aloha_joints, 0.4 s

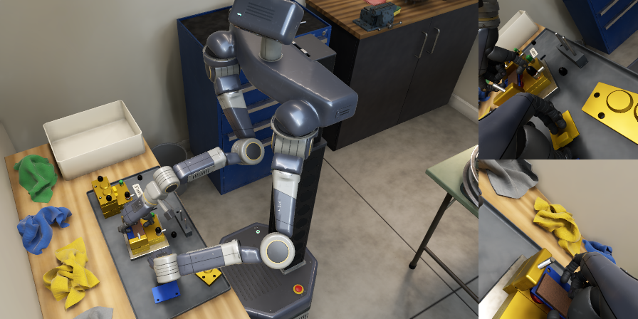R joints 99 -42 -102 82 -54 -53 9, 518 -20 63, 5 -15 -99, 100 -3 6, 27, tips 17 18 107, 17 75 108, 6 45 70, -10 41 62, -22 41 55. L joints 45 51 -83 64 90 -73 -85, 480 161 25, 0 0 -100, 10 99 0, 26, tips 15 -26 124, 24 -67 125, 6 -67 125, -10 -40 66, -21 -39 60. Torso joints 645. Base. Camera 638 915 1272, -34 -62 -71, -88 48 0
[0.787, 0.897, -1.444, 1.118, 1.567, -1.273, -1.490, 0.27, 0.015, -0.026, 0.124, 0.024, -0.067, 0.125, 0.006, -0.067, 0.125, -0.010, -0.040, 0.066, -0.021, -0.039, 0.060, 1.733, -0.726, -1.778, 1.437, -0.946, -0.925, 0.148, 0.28, 0.017, 0.018, 0.107, 0.017, 0.075, 0.108, 0.006, 0.045, 0.070, -0.010, 0.041, 0.062, -0.022, 0.041, 0.055, 0.645, 0.000, 0.000, 0.000]

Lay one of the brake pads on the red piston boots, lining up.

[0.787, 0.897, -1.444, 1.119, 1.567, -1.273, -1.490, 0.27, 0.015, -0.026, 0.124, 0.024, -0.068, 0.125, 0.006, -0.067, 0.125, -0.010, -0.040, 0.066, -0.021, -0.039, 0.059, 1.736, -0.743, -1.804, 1.477, -0.943, -0.972, 0.120, 0.27, 0.017, 0.018, 0.107, 0.016, 0.075, 0.108, 0.006, 0.044, 0.073, -0.010, 0.040, 0.065, -0.021, 0.039, 0.060, 0.645, 0.000, 0.000, 0.000]
